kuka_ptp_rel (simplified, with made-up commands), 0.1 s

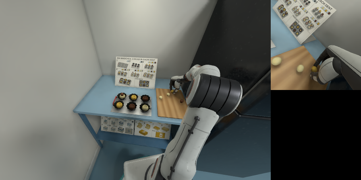R joints 40 19 93 22 53 -78, 611 -319 900, 0 1 -100, 100 6 0, 11, tips 21 42 177, 22 88 179, 9 62 105, -14 57 94, -30 55 84. Torso joints 363. Base. Head -10 39. Camera 26 140 1441, 76 -13 -63, -17 -98 0

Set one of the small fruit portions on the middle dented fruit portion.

PTP_REL {A1 0.04, A2 -0.08, A3 -0.18, A4 -0.22, A5 0.28, A6 0.09}
GRIP(0.0)
SET_thumb({thumb_x -0.1, thumb_y 2.7, thumb_z -0.3})
SET_index({index_x 0.0, index_y -1.4, index_z 0.5})
